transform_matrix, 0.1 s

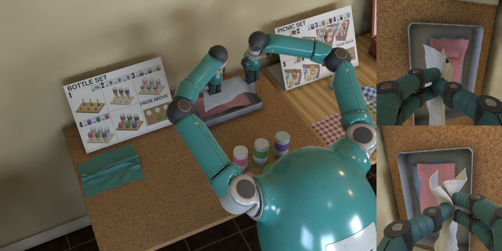R 635 -121 200, 31 -3 -95, -95 5 -31, 0, tips 0 7 141, 12 22 145, -12 22 145. L 634 51 199, 31 -1 -95, 95 -6 31, 0, tips 0 0 140, 12 -7 145, -12 -7 145. Base. Camera -560 642 1405, 64 -25 -73, -43 -90 -6
right matrix: -0.054 -0.951 0.306 0.635 -0.999 0.048 -0.027 -0.121 0.011 -0.307 -0.952 0.200; gripper: 0.000; thumb: 0.000 0.007 0.141; index: 0.012 0.022 0.145; middle: -0.012 0.022 0.145
left matrix: 0.059 0.950 0.307 0.634 0.998 -0.058 -0.012 0.051 0.006 0.307 -0.952 0.199; gripper: 0.000; thumb: 0.000 0.000 0.140; index: 0.012 -0.007 0.145; middle: -0.012 -0.007 0.145
base: 0.000 0.000 0.000

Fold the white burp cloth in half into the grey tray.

right matrix: -0.054 -0.951 0.306 0.635 -0.998 0.048 -0.027 -0.121 0.011 -0.307 -0.952 0.200; thumb: 0.000 0.028 0.125; index: 0.012 0.000 0.137; middle: -0.012 0.000 0.137
left matrix: 0.059 0.950 0.306 0.634 0.998 -0.058 -0.012 0.051 0.006 0.306 -0.952 0.199; thumb: 0.000 -0.020 0.127; index: 0.012 0.015 0.133; middle: -0.012 0.015 0.133
base: 0.001 -0.010 0.000
